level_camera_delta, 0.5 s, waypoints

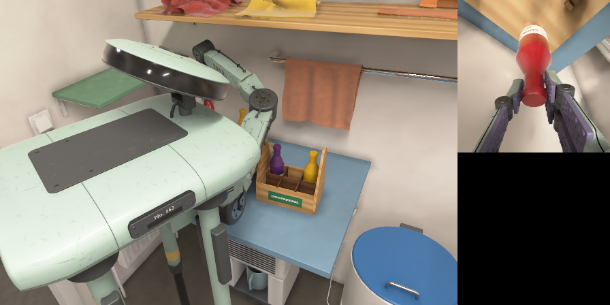R -137 598 1366, -7 91 40, -99 0 -17, 28. Base. Camera 817, -4 56 83, 100 6 0

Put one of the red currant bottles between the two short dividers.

R611443353500511500472 B500500500
